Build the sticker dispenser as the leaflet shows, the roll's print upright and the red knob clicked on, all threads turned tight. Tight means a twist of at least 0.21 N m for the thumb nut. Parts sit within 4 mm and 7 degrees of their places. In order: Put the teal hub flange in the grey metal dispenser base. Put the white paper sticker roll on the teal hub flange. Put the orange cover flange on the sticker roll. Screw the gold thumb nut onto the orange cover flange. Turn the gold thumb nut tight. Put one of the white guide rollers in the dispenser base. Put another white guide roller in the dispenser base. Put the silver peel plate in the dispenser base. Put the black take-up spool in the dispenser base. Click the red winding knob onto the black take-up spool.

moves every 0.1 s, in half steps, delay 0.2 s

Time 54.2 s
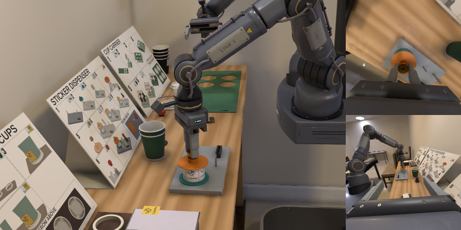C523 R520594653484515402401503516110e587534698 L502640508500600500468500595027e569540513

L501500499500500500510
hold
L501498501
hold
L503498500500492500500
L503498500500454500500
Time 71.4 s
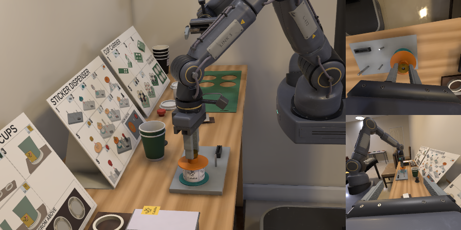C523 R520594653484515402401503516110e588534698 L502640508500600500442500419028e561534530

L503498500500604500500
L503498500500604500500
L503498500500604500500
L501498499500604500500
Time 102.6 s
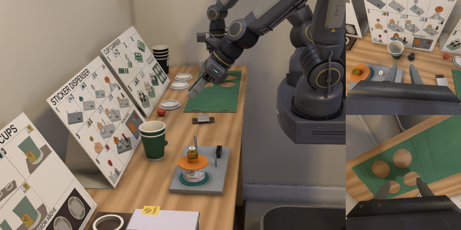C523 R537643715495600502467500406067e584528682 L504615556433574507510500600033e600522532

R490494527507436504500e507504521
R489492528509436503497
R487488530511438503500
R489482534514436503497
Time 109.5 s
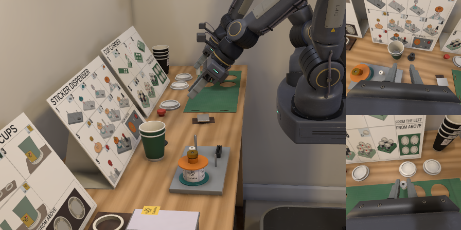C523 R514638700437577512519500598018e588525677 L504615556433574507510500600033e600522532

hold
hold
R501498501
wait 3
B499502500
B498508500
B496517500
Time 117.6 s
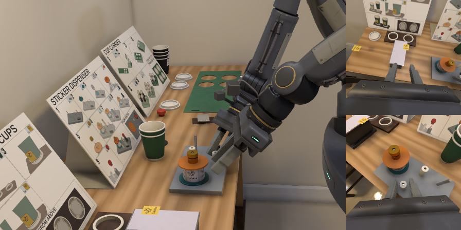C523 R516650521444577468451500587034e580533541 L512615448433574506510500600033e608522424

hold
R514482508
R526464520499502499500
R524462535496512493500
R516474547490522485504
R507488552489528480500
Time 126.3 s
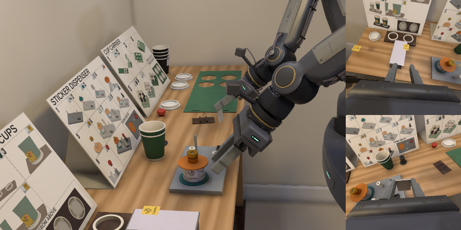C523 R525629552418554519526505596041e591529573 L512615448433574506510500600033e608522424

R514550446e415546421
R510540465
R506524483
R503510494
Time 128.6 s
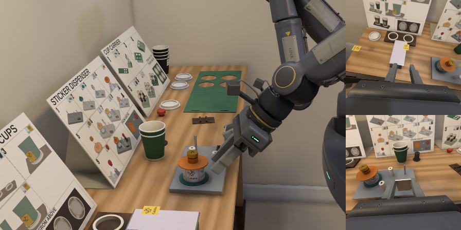C523 R527640540414547518520500598041e570540558 L512615448433574506510500600033e608522424

R476504507501500499500
R489508503
R497510500
R500510500
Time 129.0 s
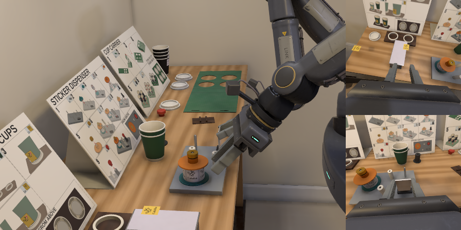C523 R522642541414548518520499598041e570541559 L512615448433574506510500600033e608522424

hold
hold
hold
hold
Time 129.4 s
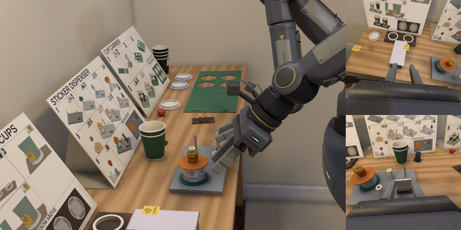C523 R521643540414548518520499598041e568542558 L512615448433574506510500600033e608522424

hold
R503508500
R503514500
R501516501
R501510501500500500516
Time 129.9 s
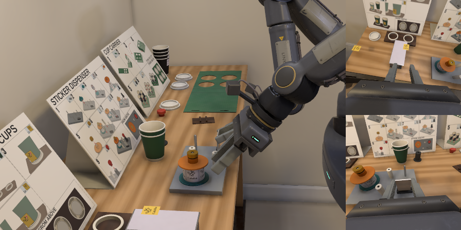C523 R522645540414548518520499598041e567544558 L512615448433574506510500600033e608522424

hold
R503500500
hold
hold
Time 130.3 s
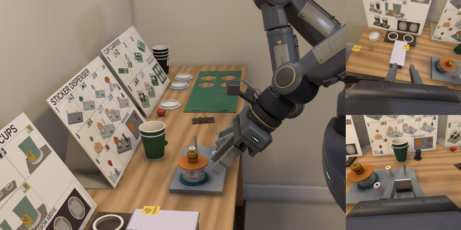C523 R522646541414548518520499598041e565546557 L512615448433574506510500600033e608522424

hold
hold
hold
hold
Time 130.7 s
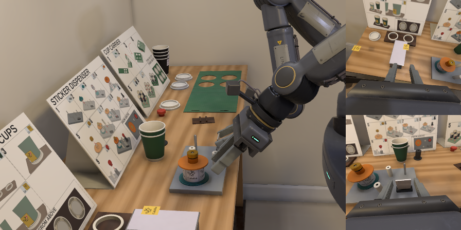C523 R522646540414548518520499598057e565546557 L512615448433574506510500600033e608522424

R511480500
R521458498
R521444501
R511442508499498499497
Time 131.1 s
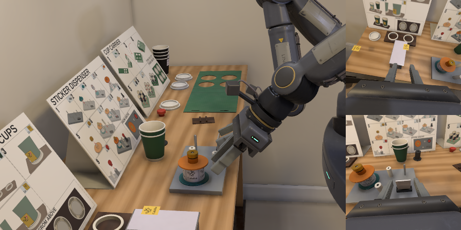C523 R524642540414548518520500598057e569542558 L512615448433574506510500600033e608522424

R485458521499490490500
R458474537500484483500
R434490550498480479500
R424502554498478479496
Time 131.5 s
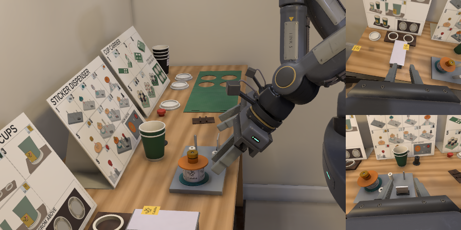C523 R518633546417555511512499599054e584531568 L512615448433574506510500600033e608522424

R423506558500478477500
R423506558500478477500
R423508558498480479500e482516518
R423510558498480479496
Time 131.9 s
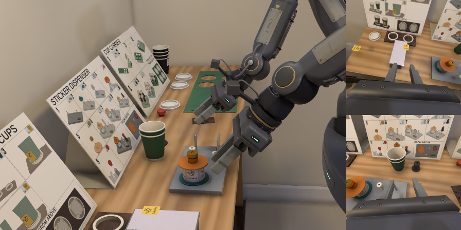C523 R502634557426567499497498600050e588531577 L512615448433574506510500600033e608522424

R425512553500482483500
R434514547500486489500e448530476
R452516537e458530489
R469514526499498499500e472524503
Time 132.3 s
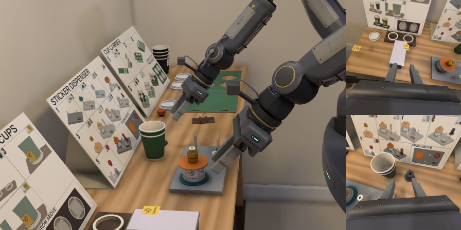C523 R486637570436576490484500599046e579537574 L512615448433574506510500600033e608522424

R487508513e486514506
Re494506503
hold
hold
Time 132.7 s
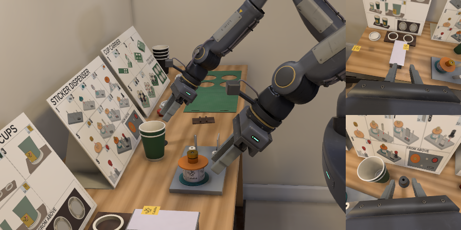C523 R481639573437577489483500599046e575540575 L512615448433574506510500600033e609522424

hold
hold
hold
R503498497
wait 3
R489516497
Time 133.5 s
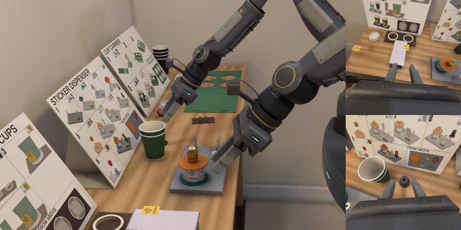C523 R482639573437577489483500599046e575540575 L512615448433574506510500600033e608522424

R477534494
R475544494
R480546497
R489540497
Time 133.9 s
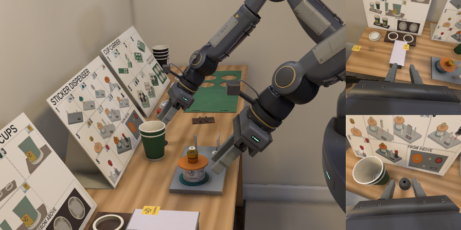C523 R477646572437577489483500599046e570545575 L512615448433574506510500600033e608522424

R496530501
R500516500
hold
hold
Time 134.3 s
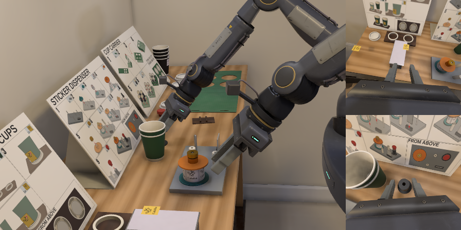C523 R475653572437577489483500599046e566550578 L512615448433574506510500600033e609522424

R503500500500500500460
R503500500500500500460
R503500500500500500460
hold
R501498499500500500460
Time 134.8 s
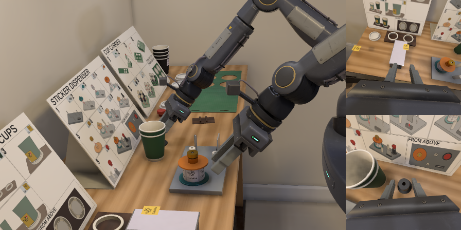C523 R476653572437577489483500599034e566551578 L512615448433574506510500600033e609522424

R501498499500500500472
hold
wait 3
R506474500
R511452494500498500500
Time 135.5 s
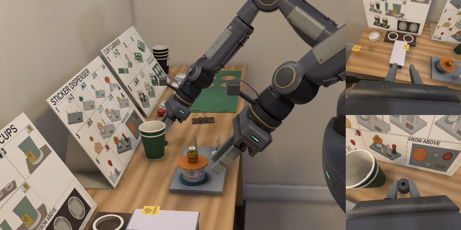C523 R475653571437577489483500599027e566551578 L512615448433574506510500600033e608522424

R532442479500490500500 L503498500
R554446466500482500500
R572446456500476500500
R582450449500474500500
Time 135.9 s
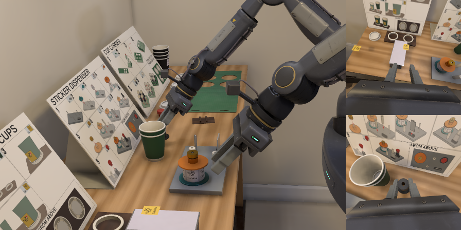C523 R480643568437577486478500598027e574541576 L512615448433574506510500600033e608522424

R586452447500474500500
R590454446500474500500
R589468447500478500500
R582486451499482499500
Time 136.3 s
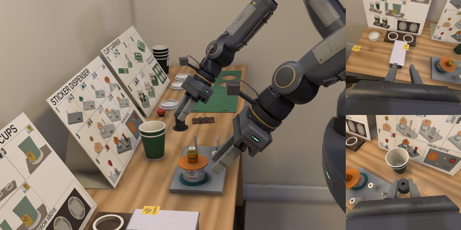C523 R498633557441576475460500592027e590531578 L512615448433574506510500600033e608522424

R561502467499490499500
R539510480
R520508489
hold
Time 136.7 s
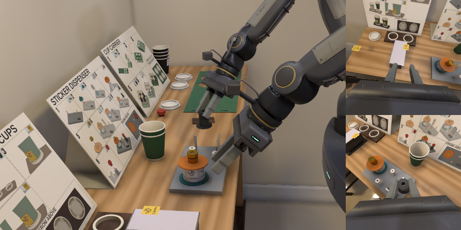C523 R513630548444577468451500587027e598528581 L512615448433574506510500600033e608522424

hold
hold
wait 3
R482502496
R463504492
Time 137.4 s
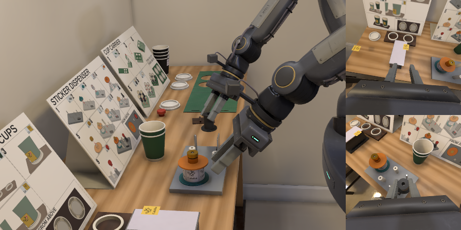C523 R514631547444577468451500587027e598528581 L512615448433574506510500600033e608522424

R456506488
R459506490
R473506493
R489508497
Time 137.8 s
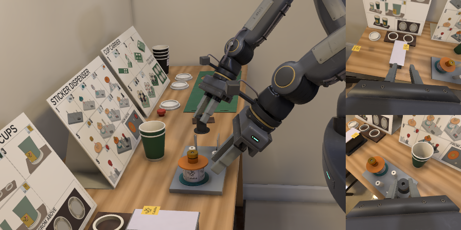C523 R506633546444577468451500587027e590531577 L512615448433574506510500600033e608522424

R500508500
R503508500
R503506500
hold
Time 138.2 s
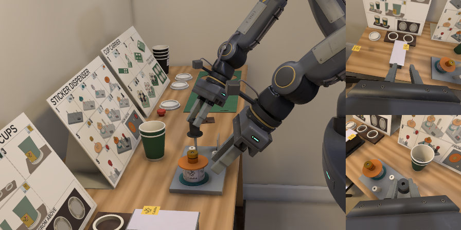C523 R504635545444577468451500587027e588532578 L512615448433574506510500600033e608522424

R501498501
hold
hold
hold
R503520500
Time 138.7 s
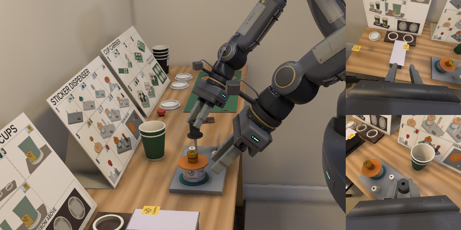C523 R504635545444577468451500587027e587532578 L512615448433574506510500600033e608522424

R503542500
R501554501
R501550501
R503538500
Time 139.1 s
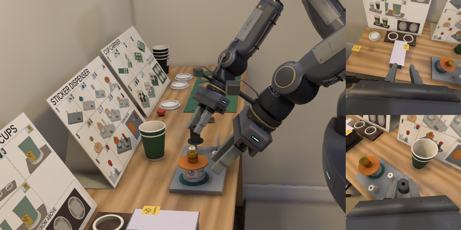C523 R504643545444577468451500587027e583538585 L512615448433574506510500600033e608522424

R503522500500500500518
hold
R501502499
hold
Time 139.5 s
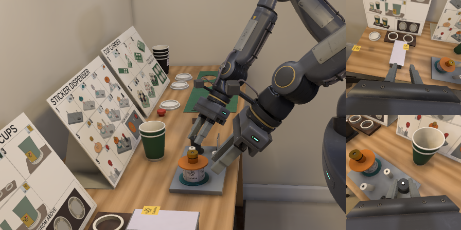C523 R504649545444577468451500587027e580544590 L512615448433574506510500600033e608522424

R501498501
hold
hold
hold
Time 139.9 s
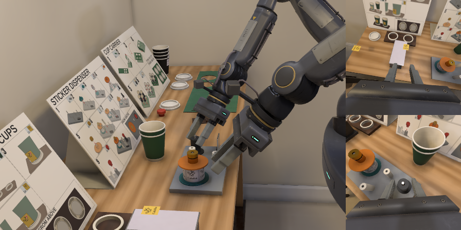C523 R504649545444577468451500587045e580544590 L512615448433574506510500600033e608522424

R513482507
R526464517
R531462534500508500500
R531470554500516500500
R530486575500526500500
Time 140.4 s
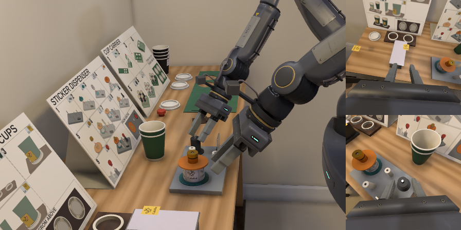C523 R507644548444577469452500587045e587538589 L512615448433574506510500600033e608522424

R527496592500534500500
R518498599500538500500
R506498602500538500500
R491498603500536500500
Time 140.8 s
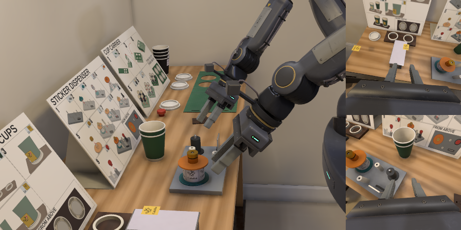C523 R513641565438577482472500596045e597536595 L512615448433574506510500600033e608522424

R472498605500536500500
R455498602500534500500
R445500595501532499500
R438498588503530500500
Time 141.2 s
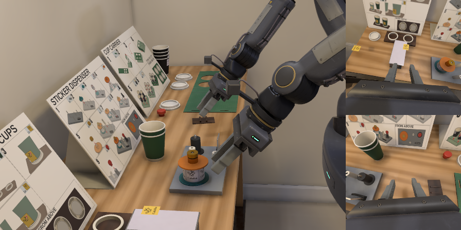C523 R507641591436577501502501600045e595536594 L512615448433574506510500600033e608522424

R433496585501526501500
R430496585500526500500
R434496581501526501503
R440502581501522501500e431552465
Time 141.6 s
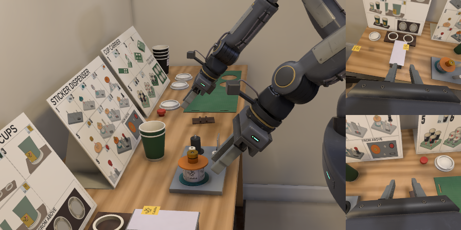C523 R495641609437577513521501598045e578539578 L512615448433574506510500600033e608522424

R451514578500516500500
R471518561
R486516540
R497508517501502501500
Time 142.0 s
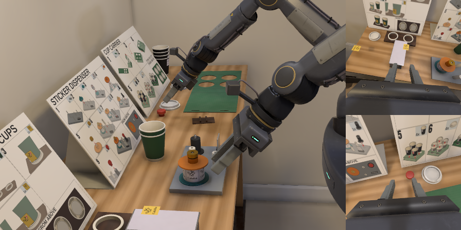C523 R482643626440577522534500594048e565550575 L512615448433574506510500600033e609522424

R501502504
hold
hold
hold
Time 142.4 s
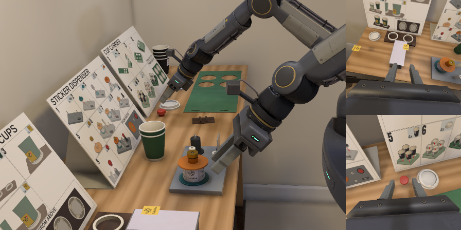C523 R481645629440577523535500594048e564552576 L512615448433574506510500600033e609522424

R490516504
R479534510
R475546511
R480546509
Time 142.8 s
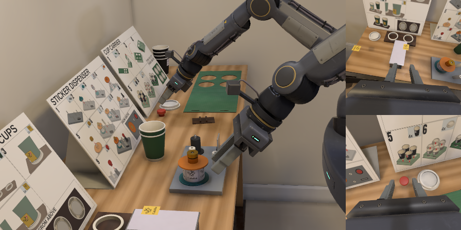C523 R479649630440577523535500594048e562556577 L512615448433574506510500600033e609522424

R489540506
R496530501
R500514500
R503504500
